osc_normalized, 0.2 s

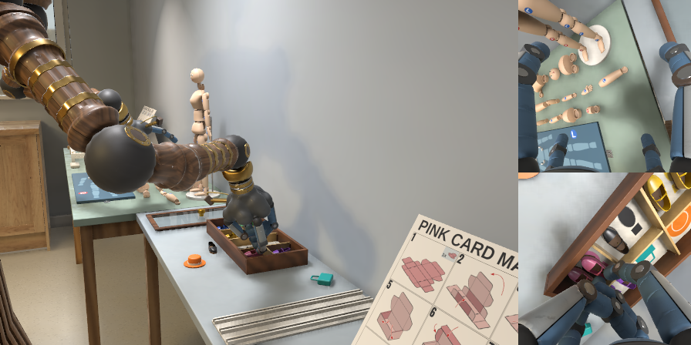R 649 -157 45, 29 17 -94, 96 2 29, 0, tips 0 35 114, 11 0 175, 0 -8 139, -11 0 175. L 447 467 180, 52 35 -78, 45 -89 -10, 195, tips 0 110 179, 110 0 179, 0 -110 179, -110 0 179. Base. Camera 278 -1301 500, 30 93 -21, 95 -31 0

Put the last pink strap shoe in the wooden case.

[0.000, 0.006, -0.037, 0.000, 0.000, 0.000, 1.00, 0.000, 0.000, 0.000, 0.000, 0.000, 0.000, 0.000, 0.000, 0.000, 0.000, 0.000, 0.000, 0.000, 0.000, 0.000, 0.000, 0.000, 0.000, -1.00, 0.000, 0.000, 0.000, 0.000, 0.000, 0.000, 0.000, 0.000, 0.000, 0.000, 0.000, 0.000, 0.000, 0.000, 0.000]
